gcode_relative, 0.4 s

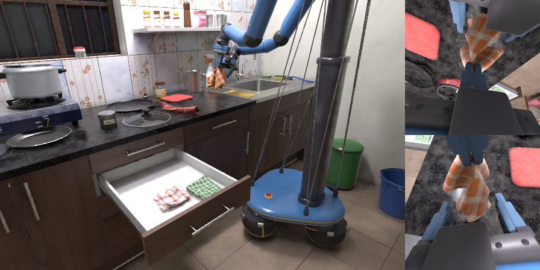R 559 -1 958, -3 77 -64, 98 16 15, 76. L 553 51 1023, 11 27 -96, -97 -16 -16, 3. Base. Camera -481 1299 1182, 64 -67 -37, -73 -68 -4

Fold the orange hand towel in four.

T1 G91 G1 X-3.3 Y6.7 Z-10.5 A2.2 B0.7 C0.5 S75.6
T2 G91 G1 X0.0 Y0.0 Z0.0 A0.0 B0.0 C0.0 S4.2
